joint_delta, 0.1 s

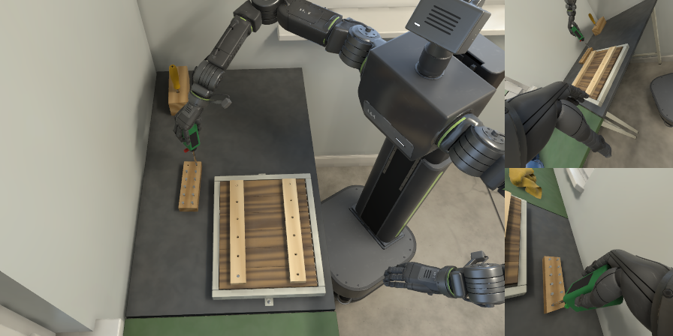R joints 105 70 -117 100 78 -39 23, 561 -347 984, 4 0 -100, 97 24 4, 36, tips 10 13 106, 21 61 109, 1 62 110, -14 60 105, -27 44 93. L joints 116 108 -113 128 109 -67 -43, 331 341 1018, 0 0 -100, -50 87 0, 81, tips 13 10 103, 18 -89 104, 3 -90 105, -11 -90 102, -24 -88 86. Torso joints 747. Base. Camera 808 406 1993, -28 -46 -84, -85 53 0

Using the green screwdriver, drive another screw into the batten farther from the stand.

R496497489497493513506485t498520497i499496500m501492498r502490497l503500500 L500497499499500501501500 B500500500
